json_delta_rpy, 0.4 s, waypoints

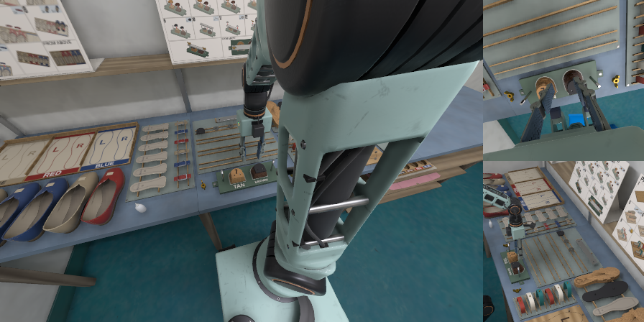R 382 -21 100, -2 0 -100, 2 -100 0, 48. Base. Camera -5 116 553, 62 -16 -77, -25 -97 0

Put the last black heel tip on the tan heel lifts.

{"arm": {"position": {"x": 126.9, "y": 81.1, "z": -14.1}, "rotation": {"roll": 0.0, "pitch": -0.6, "yaw": -0.9}}}
